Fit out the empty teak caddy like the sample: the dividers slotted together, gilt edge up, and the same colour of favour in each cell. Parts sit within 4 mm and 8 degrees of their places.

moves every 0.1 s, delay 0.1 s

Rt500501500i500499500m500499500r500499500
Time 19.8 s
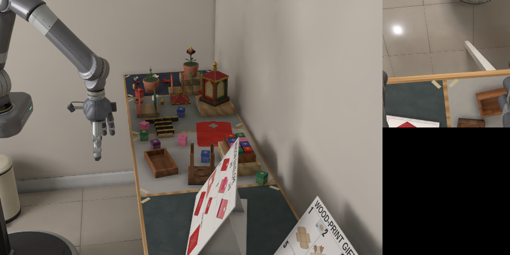C527 R426712645500600500497500600152t500408676i530590678m500590678r470590678e350588678

R502500508t500509500i500491500m500491500r500491500
R504500519t500512500i500488500m500488500r500488500
R507500531t500511499i500489499m500489499r500489499
R510500541500499500500t500508499i500490499m500490499r500490499
R511500547t500507500i500489500m500489500r500489500
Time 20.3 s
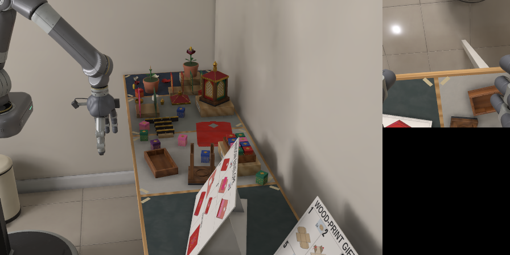C527 R428712655500600500496500600134t500420676i530577678m500577678r470577678e350587680

R512500549500498500500t500506500i500488500m500488500r500488500
R512499550501498500500t500507500i500488500m500488500r500488500
R512499550t500507500i500488500m500488500r500488500
R512500550501498500500t500508499i500488500m500488500r500488500
R512500550t500509499i500488500m500488500r500488500
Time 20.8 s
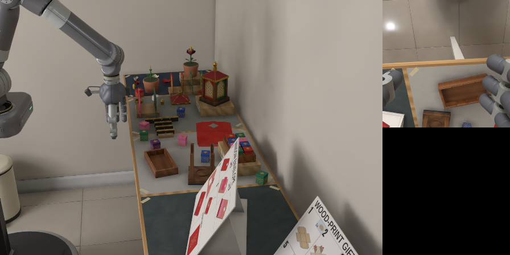C527 R434712683500600501494499600107t500429676i530559678m500559678r470559678e352587688

R512500550501498500500t500510499i500488500m500488500r500488500
R512500549t500510500i500488500m500488500r500488500
R512500550501498500500t500511500i500488500m500488500r500488500
R513500550t500511500i500488500m500488500r500488500
R512501549501499500500t500511500i500488500m500488500r500488500
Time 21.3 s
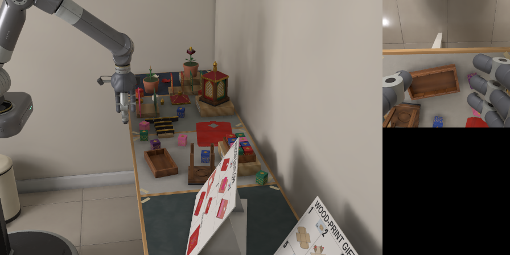C527 R441712712499600501490499600075t500443676i530541678m500541678r470541678e358590695

R512500549501498499500t500512500i500488500m500488500r500488500
R512500550500498499500t500512500i500488500m500488500r500488500
R512500550500498500500t500512500i500488500m500488500r500488500
R512500550501498500500t500512500i500494500m500494500r500494500
R512500549t500512500i500495500m500495500r500495500
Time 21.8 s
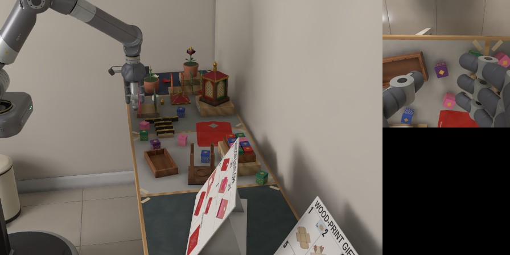C527 R448712743499600502487498599039t500461676i530523678m500523678r470523678e369596706

R512499549501498499500t500512500i500496500m500496500r500496500
R512500550t500512500
R512501550501499500500i500499500m500499500r500499500
R512501549501498500500t500507498i500495499m500495499r500495499
R512503549t500503500i500499500m500499500r500499500
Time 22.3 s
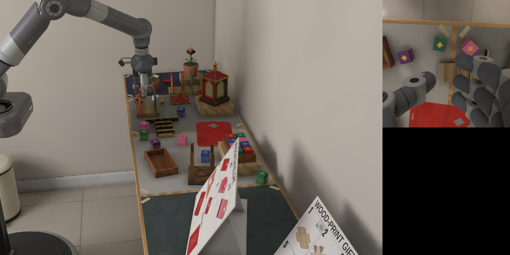C527 R454712768499600502484498599021t500475676i530519678m500519678r470519678e376604716

R512506549501498499500t500505498i500497499m500497499r500497499
R511511547t500514496i500494498m500494498r500494498
R510517542501499500500t500501500i500501500m500501500r500501500
R508523534501499500500t500505498i500498499m500498499r500498499
R507526524t500495502i500504501m500504501r500504501
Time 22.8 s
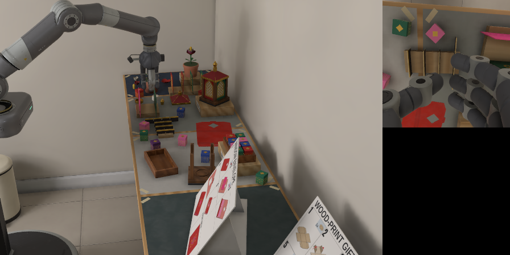C527 R460720795498600503481497598010t500483674i530515677m500515677r470515677e387623734

R504526515501499499500t500497502i500503501m500503501r500503501
R502523508
R501518503
R500513501
R500507500
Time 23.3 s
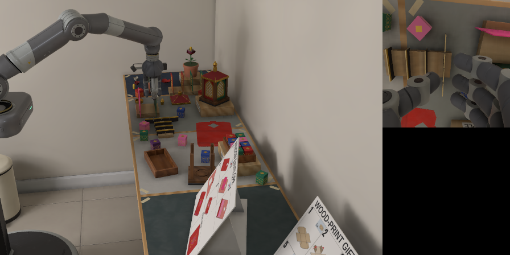C527 R461731800499600503481496598015t500480675i530518678m500518678r470518678e389630738

hold
hold
R501502500
R503511501
R506522502
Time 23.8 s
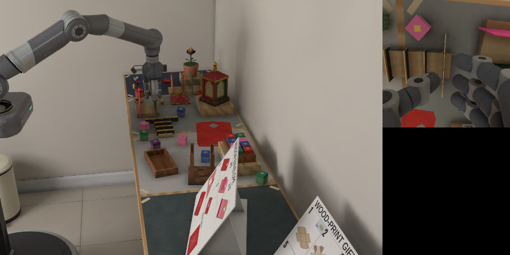C527 R461733800499600504480496598015t500480676i530518678m500518678r470518678e390631738

R506532502
R503538501
R501537501
R501533501500501499500
R500527500
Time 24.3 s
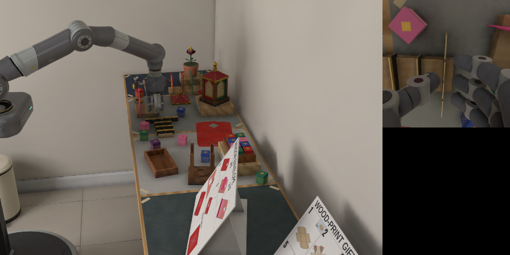C527 R463753801499600503481497598015t500480676i530518678m500518678r470518678e394644741

R500522500
R500516499
R500511500
hold
R500501500
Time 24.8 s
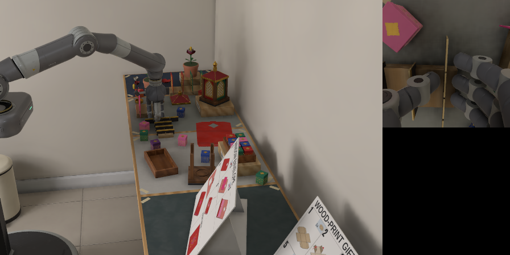C527 R463761801500600503481497598015t500480675i530518678m500518678r470518678e396648742

hold
hold
hold
Rt500504500i500495500m500495500r500495500
hold
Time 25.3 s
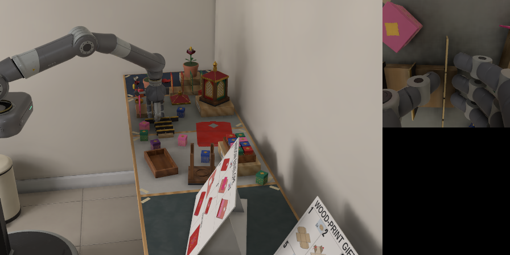C527 R463761801500600503481497598015t500480675i530518678m500518678r470518678e396648742

R500502500t500504500i500495500m500495500r500495500
Rt500504500i500495500m500495500r500495500
Rt500504500i500495500m500495500r500495500
Rt500504500i500495500m500495500r500495500
Rt500504500i500496500m500496500r500496500
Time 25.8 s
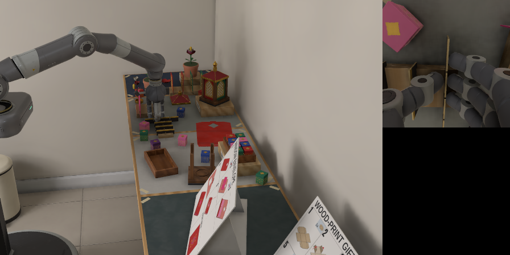C527 R463761801500600503481497598002t500485675i530510678m500510678r470510678e396648742

Rt500501500i500497500m500497500r500497500
Rt500503499i500498499m500498499r500498499
Rt500507497i500497498m500497498r500497498
R500502500t500511495i500495497m500495497r500495497
R500498500
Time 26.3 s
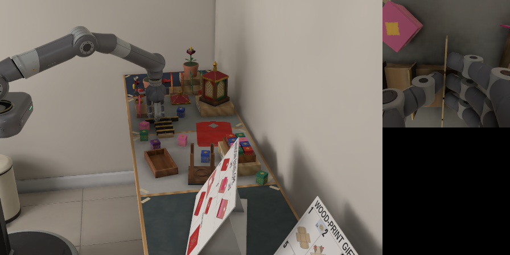C527 R463761801500600503481497598000t500486675i530508678m500508678r470508678e396648742

R500487499t500510496i500495498m500495498r500495498
R501475492501501501500
R502471477501506500500
R503476465500512500500
R503485460500515500500
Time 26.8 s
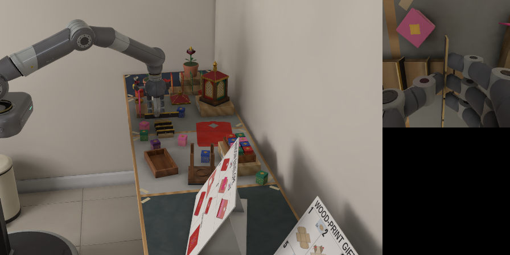C527 R464751794500600504488496599000t500487675i530508678m500508678r470508678e395641738

R503493461501517500500
R503498461501518500500
R503499461500518500500
R502500461500519500500
R502500461500519499500
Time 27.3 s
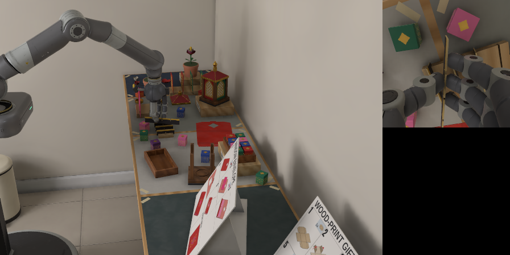C527 R466748773502600505522495598000t500487675i530508678m500508678r470508678e393628726

R503499461500518499500
R503499461500518500500
R503500462500518500500
R503500461500518499500
R503500461500518499500
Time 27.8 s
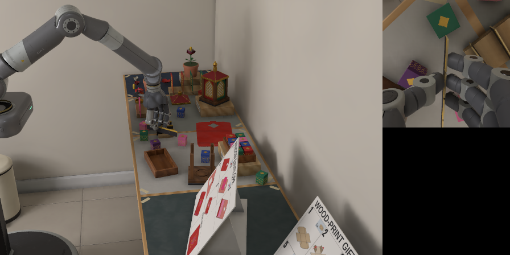C527 R468748748506600504558493581000t500487675i530508678m500508678r470508678e391620716

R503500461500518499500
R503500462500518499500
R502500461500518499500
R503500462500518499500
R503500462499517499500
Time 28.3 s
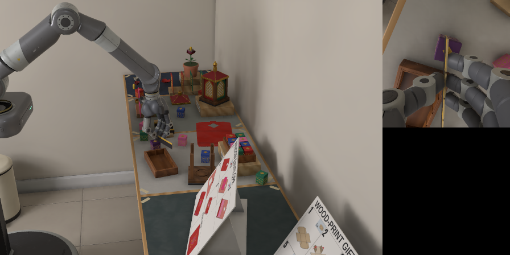C527 R470748727509600502582492556000t500487675i530508678m500508678r470508678e390616710

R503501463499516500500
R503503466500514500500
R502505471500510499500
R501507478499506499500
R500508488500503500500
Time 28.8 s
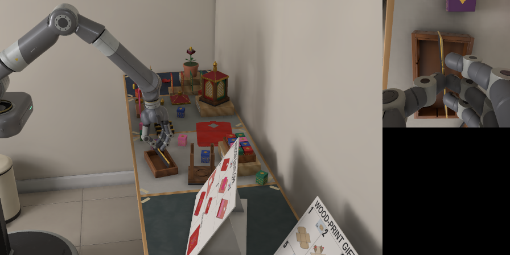C527 R472750710510599499593491537000t500490674i530505677m500507677r470505677e390616705

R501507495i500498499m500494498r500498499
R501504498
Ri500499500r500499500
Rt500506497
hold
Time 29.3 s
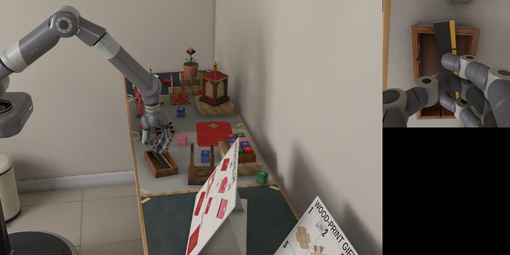C527 R472752708510600499593491535000t500491674i530503676m500509678r470502676e392618704

Rt500505498i500502501m500494498r500502501
Rt500491504i500521507m500510504r500521507
Rt500463512i500556510m500535508r500556510
Rt500433507i500597494m500563504r500597494
Rt500429499i500592481m500568497r500592481
Rt500453495m500547493
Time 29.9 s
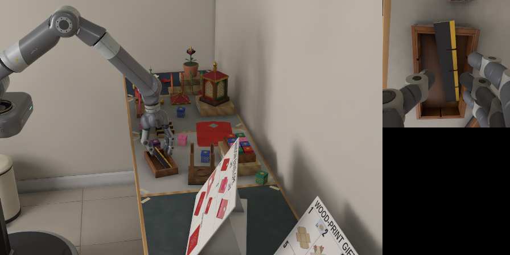C527 R472752708510600499593491535082t500449685i530575684m500553686r470575684e392618704

Rt500472493i500526485m500526493r500526485
Rt500485494i500515489m500510496r500515489
Rt500490495i500511491r500511491
R499499500500502500500t500501497m500496499r500508493
R499496502500508500500t500509499m500489500
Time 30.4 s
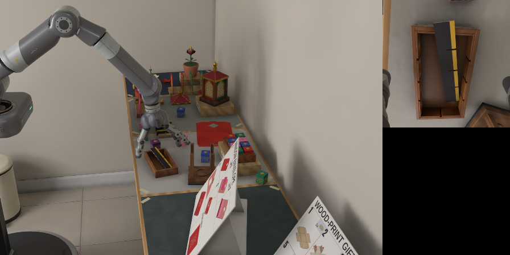C527 R472752708510600499593491535152t500409676i530622659m500590678r470622659e391618704

R498494504500514500500t500511500m500489500
R498496504500517501500t500511500m500489500
R499498504500518501500t500508499m500489499
R500499503500518500500t500507499m500489499
R499499503500518500500t500506500m500489500
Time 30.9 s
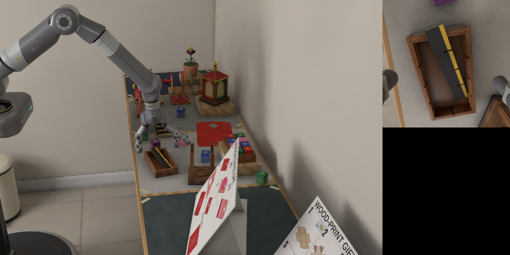C527 R471751710508600497599492510127t500423676i530621660m500573678r470625657e390617709

R499499503500518501500t500506500m500488500
R499499502500518501500t500507500m500487500
R499500503500518500500t500508500m500488500
R499500503500518500500t500509500m500488500
R499500503501518500500t500509500m500488494
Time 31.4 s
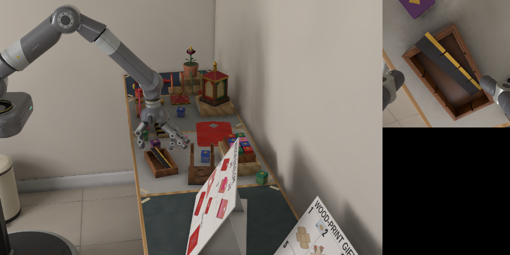C527 R471750711506600495596492474100t500432676i530621660m500555678r470625657e390618716

R499500503501518500500t500509500m500488490
R499499502500518501500t500510499m500487483e499504514
R499499503500518501500t500510500m500489488
R499500503500518500500t500510500m500491493
R498500502500518500500t500512493m500497498
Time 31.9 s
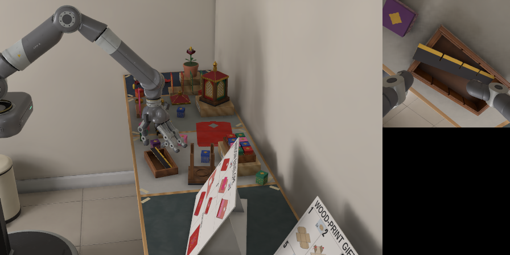C527 R470750713503600494579494439064t500446676i530621660m500533661r470625657e390621723

R499500502501518500500t500512488m500497499
R499500503501518500500t500511484
R499500502500518500500t500512487
R499499503500518500500t500506497m500497499r500500501
R499499503501518500500t500495505m500500499
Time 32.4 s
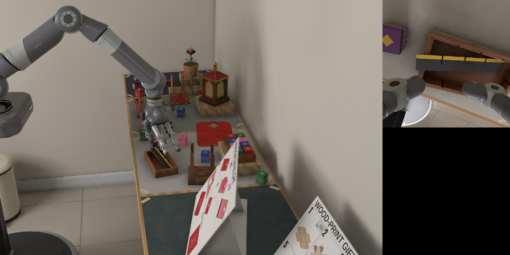C527 R469750714501600494555494417043t500463661i530621660m500530660r470625657e389622726

R499500503501518500500t500497501m500501500
R499500502500518500500t500501497
R499500503500518500500t500505495
R499500503501518500500
R499500502501518500500t500503499
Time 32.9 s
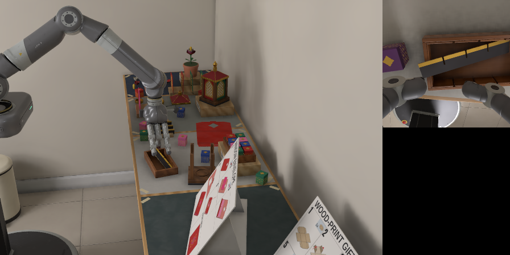C527 R469750716499600495522495403042t500465659i530621660m500530660r470624657e389624730

R498500502500519500500t500503500i500505496
R498500503500518499500t500502500
R499500503500518499500i500503497
R499500502500518500500
R499500502501518500500
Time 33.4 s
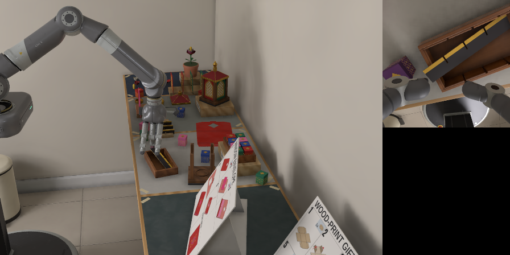C527 R468750717499600496486496401039t500468658i530625657m500530660r470624657e388626734

R499500503501518499500
R499500502500518500500
R499500503500518500500
R499500503500518499500
R498500502500518499500
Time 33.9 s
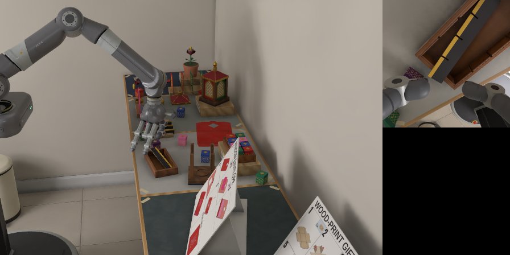C527 R468750719498600498452497412039t500468658i530625657m500530660r470624657e387628738

R498500502500518500500
R499500502500518500500
R499500503500518499500
R498500504500517499500
R498501504500515500500
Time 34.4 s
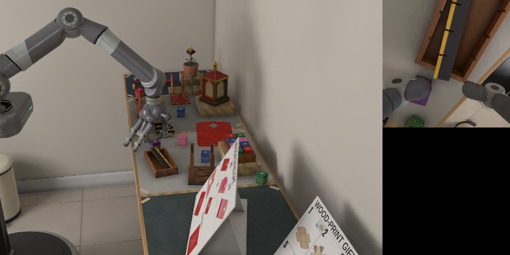C527 R467750721499600499422498438039t500468658i530625657m500530660r470624657e386630743

R498502503500511500500
R499501502500505500500
R500500500500501500500
hold
hold
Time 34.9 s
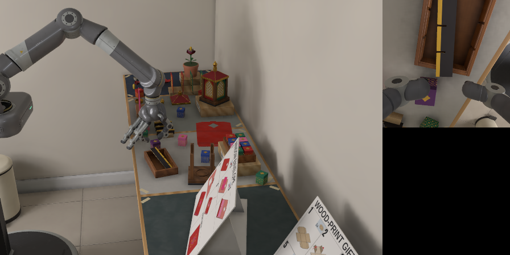C527 R466750722498600499414498449039t500468658i530625657m500530660r470624657e385631745

R500507500
R500515500
R500518499
R499517500
R499515500
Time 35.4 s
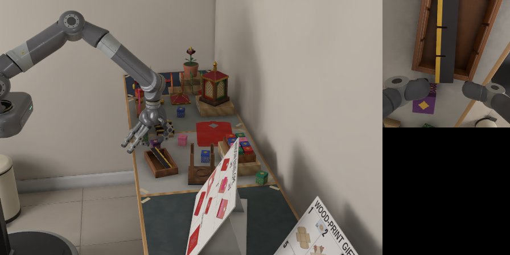C527 R466756722498600499414498449039t500468658i530625657m500530660r470624657e387634745

R500512500
R500509500
R500506500
hold
hold
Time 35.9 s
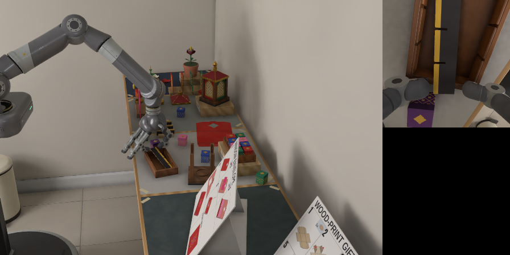C527 R466762722499600499414498449038t500468658i530625657m500530660r470624657e389637745

hold
R500501500
R500502500
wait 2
Rt500503500m500496500
Rt500504500m500495500
hold
Rt500503500m500495500
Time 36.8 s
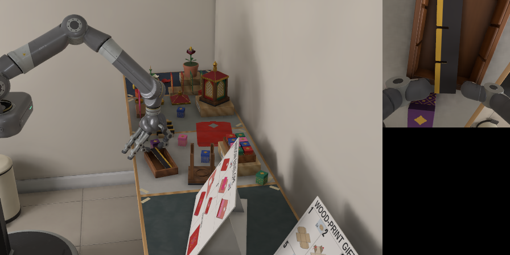C527 R466762722499600499414499449034t500470657i530625657m500527660r470624657e389637745

Rt500503500m500495500
hold
Rt500503500
Rt500503501
Rt500503501
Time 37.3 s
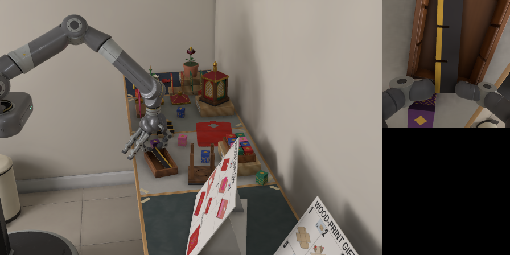C527 R466762722499600499414499449023t500474657i530625657m500521660r470624657e389637745

Rt500499500i500499501m500498499
Rt500501499i500493506m500495498r500494505
Rt500501499m500495498r500493506
Rt500502500i500492506m500496499r500492506
Ri500492506m500496499r500492506
Ri500492506r500492506
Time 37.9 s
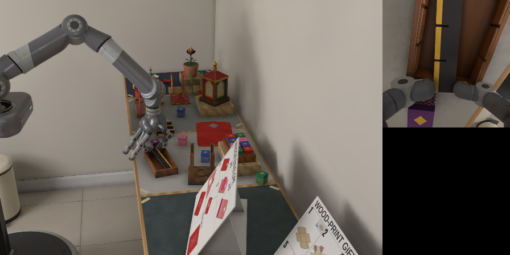C527 R466762722499600499414498449021t500475657i530618663m500519659r470618663e389637745

Rt500503499i500492505r500492505
Ri500492505m500496499r500492505
Ri500493504r500493504
Ri500495503r500495503
Rt500502500i500498501r500498501
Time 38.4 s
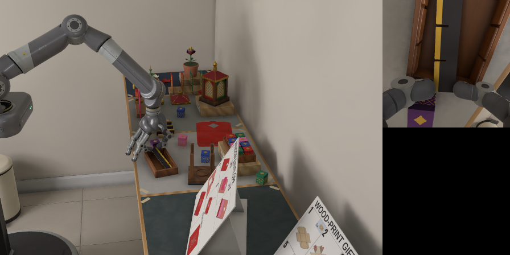C527 R466762722499600499414498449021t500475657i530606670m500519660r470606670e389637745

Ri500502499m500497499r500502499
Ri500505497r500505497
R500499500t500503499i500502499m500495498r500502499
R499496500i500498501r500498501
R500493500i500496502r500495503
R500491500t500504499i500495503r500495503
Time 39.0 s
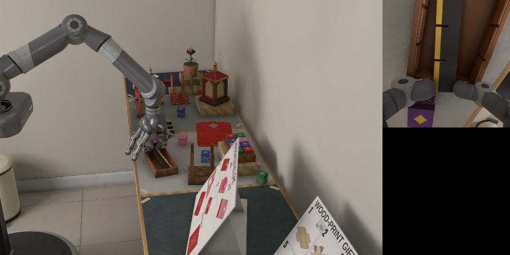C527 R466761722499600499414498449020t500475658i530606671m500519660r470606671e388636745

R500491500i500496502r500496502
R500491500
R500491500
R500491499
R500491499
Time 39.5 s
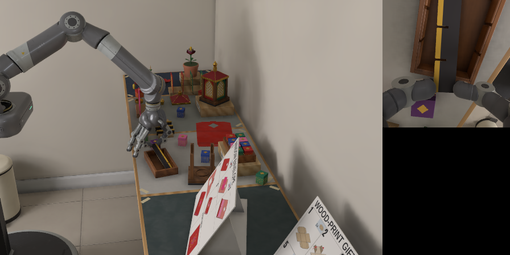C527 R466756722499600499414498449020t500475658i530601673m500519660r470601673e387634745

R500490500
R500491500
R500491500
R500491500
R500492500
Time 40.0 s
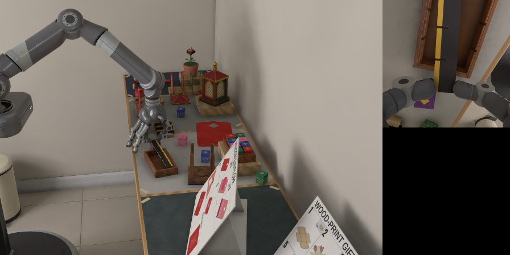C527 R466751722499600499414498449020t500475658i530601673m500519660r470601673e385631745

R500495500
hold
hold
R500490501500498500500
R500481503500496500500
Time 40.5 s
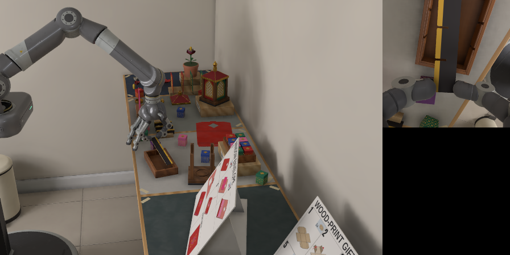C527 R466749722498600499414498449020t500475658i530601673m500519660r470601673e385630745

R499483505500490500500
R499491506500484500500
R499495505500482500500
R499497504500482500500
R499497504500482500500
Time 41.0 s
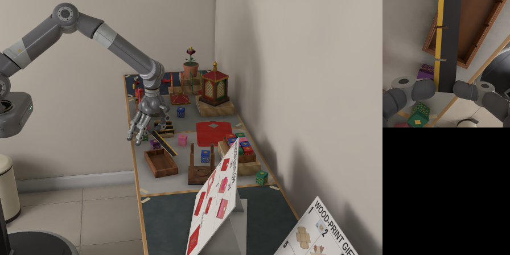C527 R466742725499600499430498428020t500475658i530601673m500519660r470601673e382624743

R499498505500483501500
R500498504500483500500
R500498505501482500500
R499498504500482500500
R499499504500482500500
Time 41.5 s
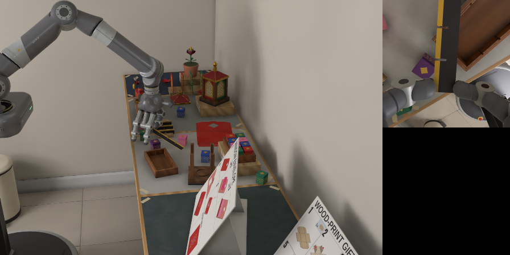C527 R465741727499600499456498410020t500475658i530601673m500519660r470601673e382622740

R499499504500482500500
R499498505500482500500
R499498505500482500500
R499499505501483500500
R500499504500483500500
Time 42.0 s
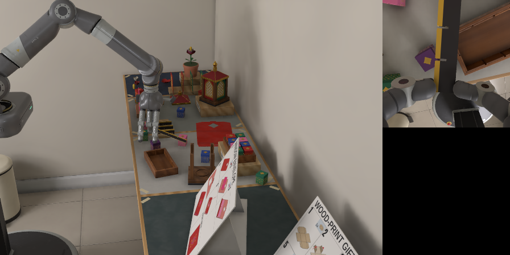C527 R465740729500600498490498401020t500475658i530601673m500519660r470601673e381619738

R500499504500482500500
R499499505500482500500
R499499505500483500500
R499499505500482500500
R499499504500482500500
